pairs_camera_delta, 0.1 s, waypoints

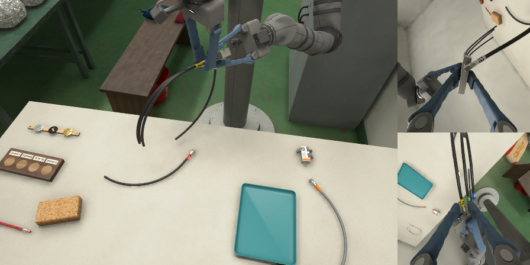R 14 -173 695, 7 59 81, -64 -59 49, 20. L 45 -189 722, -76 44 -47, 39 90 21, 16. Camera 753, -4 -62 -78

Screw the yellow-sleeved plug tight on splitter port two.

R: position x=+0 y=+1 z=+0 rotation rx=-0.2 ry=-0.1 rz=+0.3 grip=-10 | L: position x=+0 y=+0 z=+0 rotation rx=-0.9 ry=+0.0 rz=+0.1 grip=-16
